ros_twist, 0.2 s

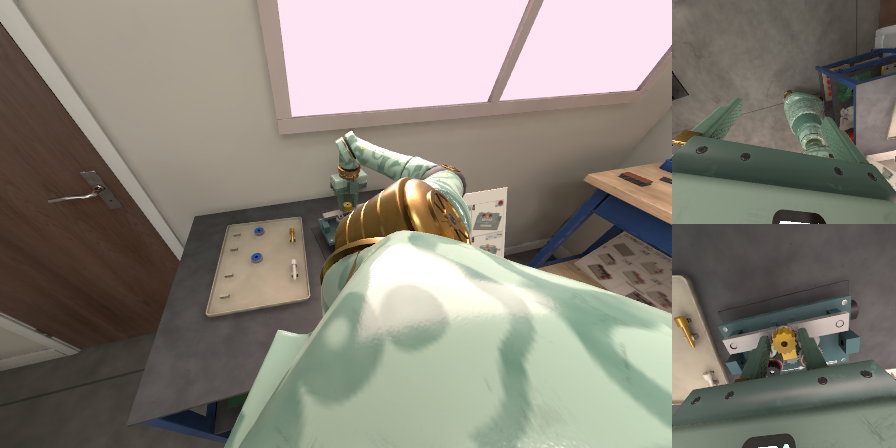R 196 -696 111, 0 -1 -100, -80 -61 0, 40. L 466 334 424, 1 0 -100, 0 -100 0, 110. Base. Head -74 42. Camera 68 -80 593, 20 -71 -67, -96 -27 0

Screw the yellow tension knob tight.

right_twist: {linear: {x: -0.004, y: 0.003, z: -0.002}, angular: {x: 0.00, y: 0.00, z: 1.48}}
right_gripper: {position: 0.040}
left_twist: {linear: {x: 0.000, y: 0.000, z: 0.000}, angular: {x: 0.00, y: 0.00, z: 0.00}}
left_gripper: {position: 0.110}
cmd_vel: {linear: {x: 0.000, y: 0.000}, angular: {z: 0.00}}
head: {pan: 0.00, tilt: 0.00}
